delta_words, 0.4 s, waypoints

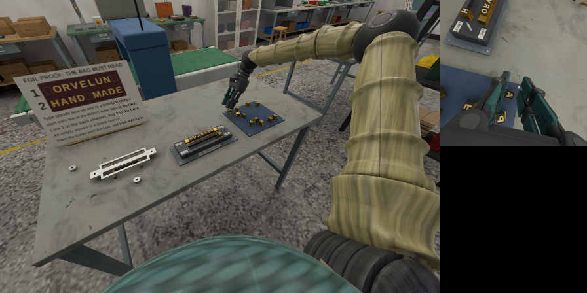R 45 471 779, -43 87 -25, -52 -1 85, 25. Base. Camera 541, 0 72 70, 100 0 0

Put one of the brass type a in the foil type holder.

R left 1 down 22 near 1 tipaway 0 B500500500
